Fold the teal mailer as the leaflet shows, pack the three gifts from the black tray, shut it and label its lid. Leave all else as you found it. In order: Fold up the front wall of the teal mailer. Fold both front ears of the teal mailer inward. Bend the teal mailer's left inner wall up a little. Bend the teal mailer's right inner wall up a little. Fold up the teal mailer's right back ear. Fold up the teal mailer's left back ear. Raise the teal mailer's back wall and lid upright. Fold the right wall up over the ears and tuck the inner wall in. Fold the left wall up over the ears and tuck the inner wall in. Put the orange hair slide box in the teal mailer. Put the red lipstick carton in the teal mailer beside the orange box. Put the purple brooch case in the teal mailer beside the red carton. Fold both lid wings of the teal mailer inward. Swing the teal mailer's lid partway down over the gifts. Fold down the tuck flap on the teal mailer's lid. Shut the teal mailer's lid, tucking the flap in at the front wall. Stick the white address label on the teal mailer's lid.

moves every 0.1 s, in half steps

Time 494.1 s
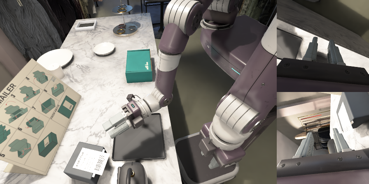C547 R460624321415514448512599508050e525551368 L539624295500600501528501404029e559501307

hold
R505514497500500500497
R508534490500500500496
R513560481498498499496
R514576475
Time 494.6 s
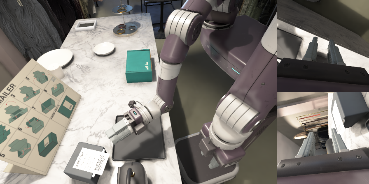C547 R461633318416514448512599507043e526558366 L539624295500600501528501404029e559501307

R514578475500500500496
R508566475
R497548478500500500497
R484532478
R477518480
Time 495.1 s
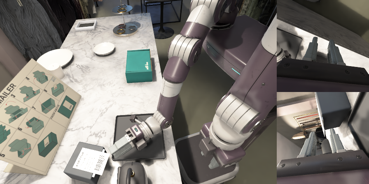C547 R460647311416514448512599507036e529576365 L539624295500600501528501404029e560501307

R475506481500498500500
R475500486
R478498489
R487496496
hold
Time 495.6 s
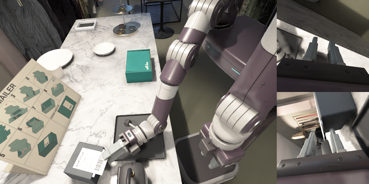C547 R455648307416514448512599507036e528582366 L539624295500600501528501404029e560501307

hold
R501498503500500500496
hold
hold
R501498503500500500496
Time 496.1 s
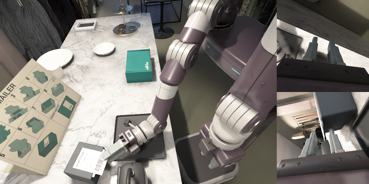C547 R455648307416514448512599507028e527581366 L539624295500600501528501404029e560501307

hold
R503496503500500500496
hold
R502498501498500499496
hold
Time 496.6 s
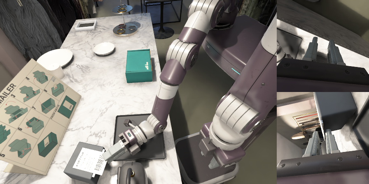C547 R455648307416514448512599507020e527581366 L539624295500600501528501404029e560501307

R501498503499500502496
hold
R501498503500500500496
R501496503
R501496503500500500497
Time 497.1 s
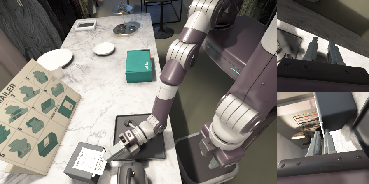C547 R455648307416514448512599507012e528582366 L539624295500600501528501404029e559501307

hold
R501498503500500500497
hold
hold
R501498503500500500497
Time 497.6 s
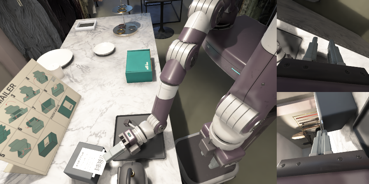C547 R455648307416514448512599507000e528581366 L539624295500600501528501404029e559501307

hold
hold
hold
hold
hold
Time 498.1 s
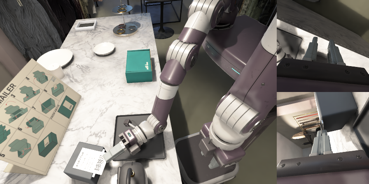C547 R455648307416513448511599507000e528582366 L539624295500600501528501404029e559501307

hold
hold
R499486508
R496470511
R494460517
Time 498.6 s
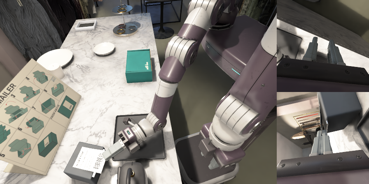C547 R454644308416514447512599507000e527578366 L539624295500600501528501404029e559501307

R494454519
R500444525
R508434532
R532444542
R556460552
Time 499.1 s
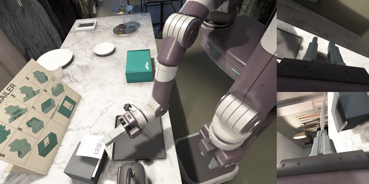C547 R458631316416515447512599508000e524561366 L539624295500600501528501404029e559501307

R575474559
R586482560
R587486560
R587488560
R586488560
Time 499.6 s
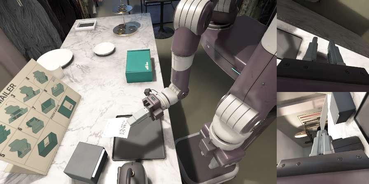C547 R480627332416515447513599508000e531550366 L539624295500600501528501404029e559501307

R582490557
R567490545
R546492532
R524496516
R508498507
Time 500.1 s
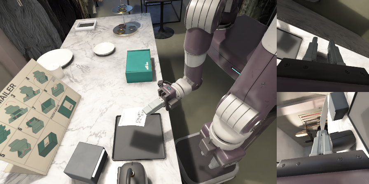C547 R493625340416514447512599508000e538549365 L539624295500600501528501404029e559501307

hold
R501498503
hold
B499495498
B497486494
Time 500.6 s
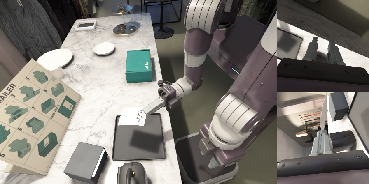C547 R493625341416514448512599508000e539549366 L539625296500600501527501404029e559501308

B495474489
B492464485
B490455481
B488447477
B487441474
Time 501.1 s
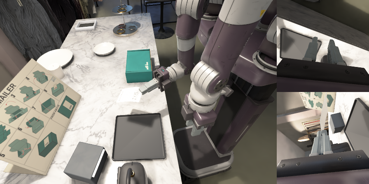C547 R489625372413514454512599506000e536549390 L532624324500600501521501402029e554501331

B486437473
B485434471
B484431470
B484432471
B485435472
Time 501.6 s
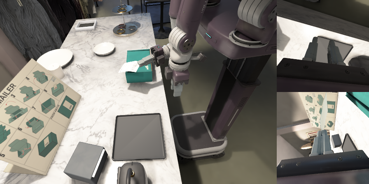C547 R487625420408514463513599505000e537549432 L525624368501600500511500401029e548501372

B486439473
B488444476
B489450479
B491459482
B493469486
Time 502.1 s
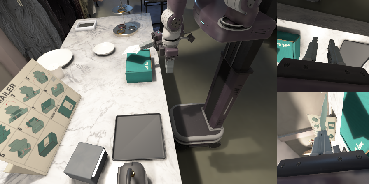C547 R490625457406514470513599504000e540549466 L523624402501600500503500400029e546501405

B496479491
B498490496
hold
hold
hold
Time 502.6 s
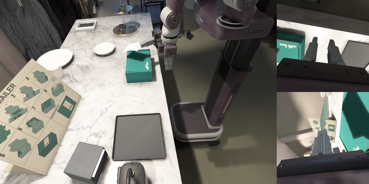C547 R490625460405514471513599504000e541549473 L523624405501600501502501400029e546501411

hold
hold
hold
hold
hold
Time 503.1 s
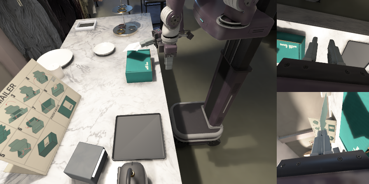C547 R490625461405514471513599504000e541549473 L523624406501600501501501400029e546501411

R506500500500490500500 L489496515
R509500503501480498500 L474492534
R512500508503468499500 L453490558
R514502509503458499500 L439486577
R518502508501454498500 L427484587499502502500
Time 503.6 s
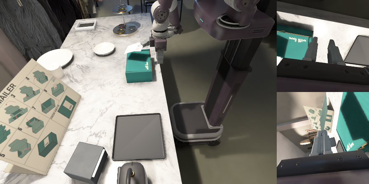C547 R493626461415516449513599509000e534549483 L512622418501600500501500400029e542502419

R521502507501454498500 L424484591
R519500506501462498500 L427484587
R515500505501472498500 L434484579
R510498501500484500500 L450488561
R506498500 L467492542
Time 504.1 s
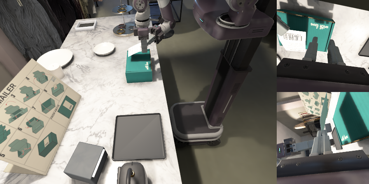C547 R496626462430517430512599512000e526549500 L495619437500600499501499400029e537505431

L485494520
L496496505
hold
hold
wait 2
R501498498
